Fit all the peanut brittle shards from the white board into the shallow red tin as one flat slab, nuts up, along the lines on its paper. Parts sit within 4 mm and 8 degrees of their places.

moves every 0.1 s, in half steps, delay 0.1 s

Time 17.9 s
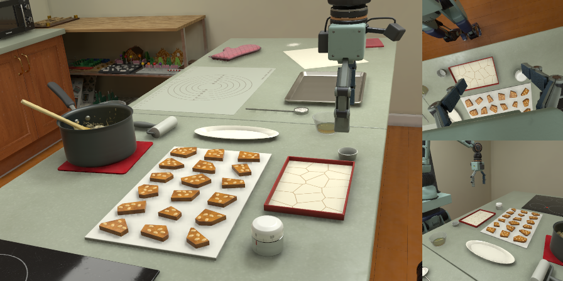C523 R559583461499600500468500405138e629480503

hold
B501501500
B502505500
B504510499
B507515498
B509520498
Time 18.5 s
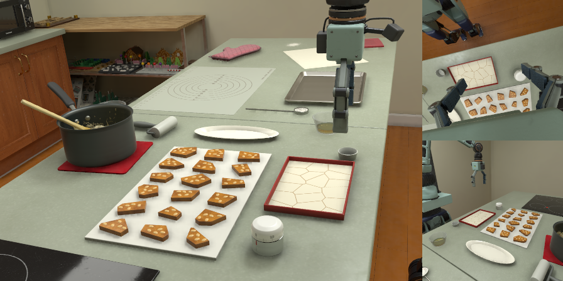C523 R557583459499600500468500405138e626480500

B511524498
B512528498
B513531498
B514533497
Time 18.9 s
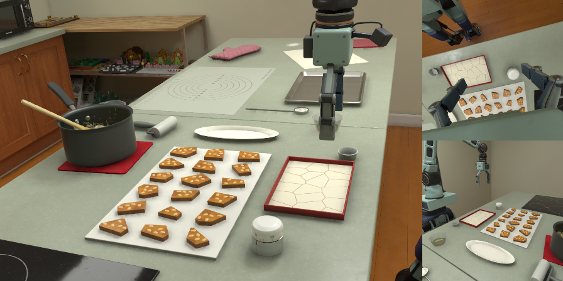C523 R550583452499600500467500406138e620480494

B516535497
B517536497
B517537497
B516536497
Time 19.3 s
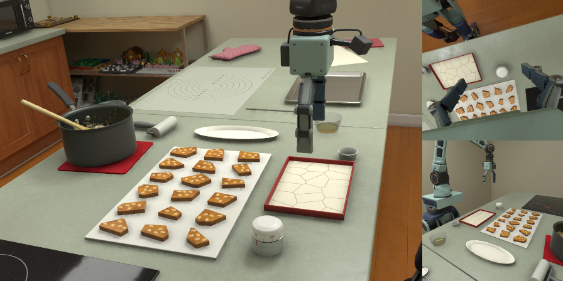C523 R536583440499600500466500406138e605480479

B515535497
B515534497
B514531497
B513528498
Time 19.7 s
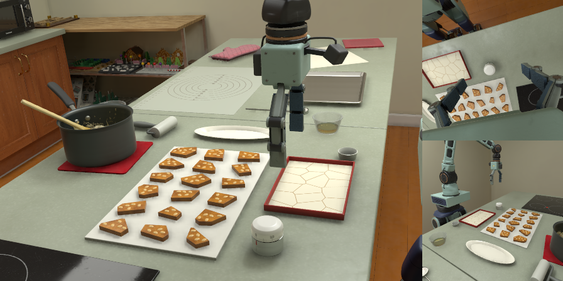C523 R526583430499600500465500406138e597480470

B511525498
B509521498
B507516498
B505511499
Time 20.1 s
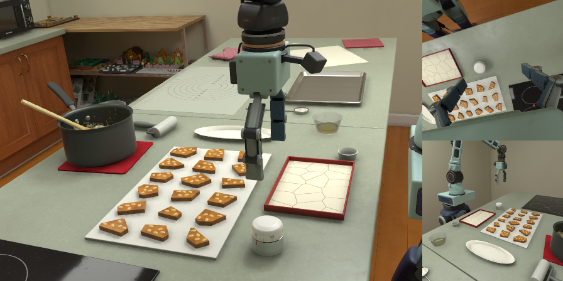C523 R516583421500600500465500406138e587480460

B503506500
hold
hold
hold
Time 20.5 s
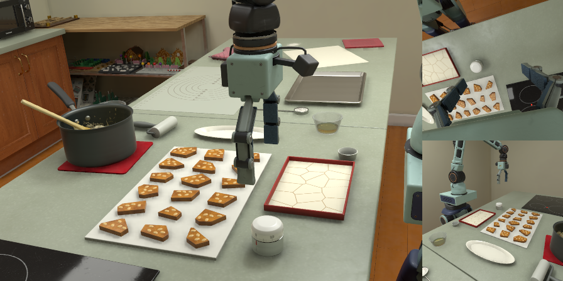C523 R514583419500600500465500406138e585480459

hold
hold
R500502500
R500512500e500512500
R500526500e500526500
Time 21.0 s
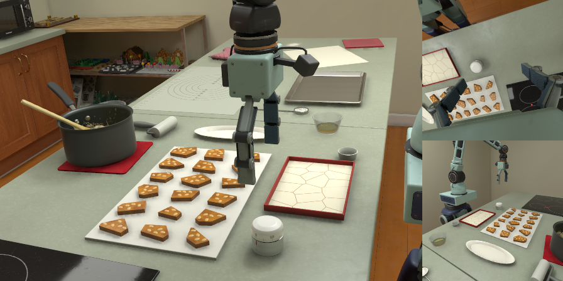C523 R514584419499600500465500406138e585481459

R500538500e500538500
R500548500e498542500
R500552500e496542501
R500546500e498542502
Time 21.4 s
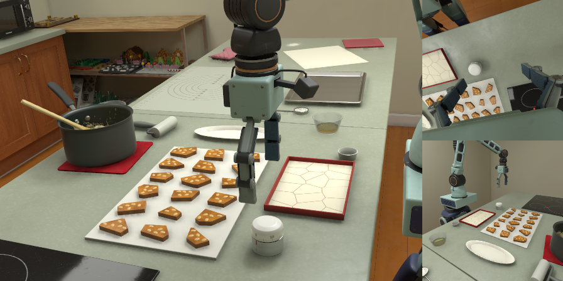C523 R514593419499600500465500406138e585487459

R500538500e502542500
R500538500e502542498
R500542500e500542500
R500542500e500542500
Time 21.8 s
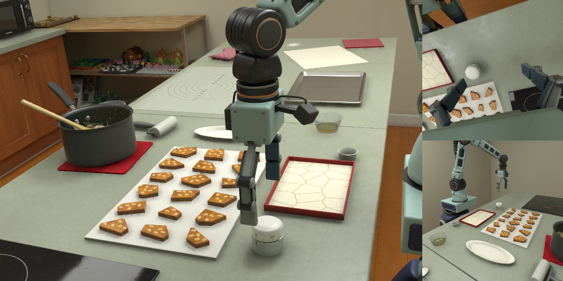C523 R514602419499600500465500406138e585496459

R500540500e500542500
R500540500e500540500
R500534500e502540498
R500522500e506534499
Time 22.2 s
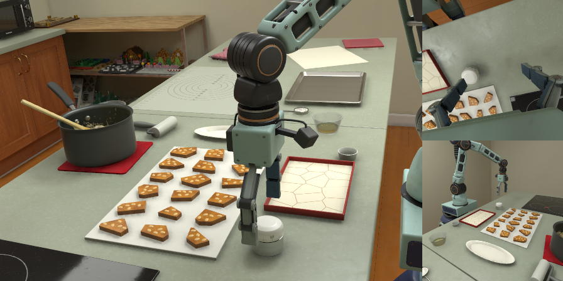C523 R514612419500600500465500406138e585508459

R500508500
hold
hold
hold
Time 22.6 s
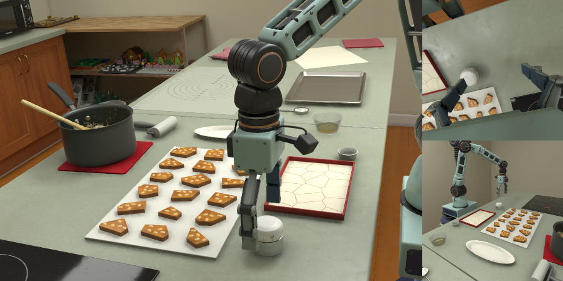C523 R514613419499600500465500406138e586510459

hold
R476490515500502500460
R448480532500504500460
R418482550500506498460
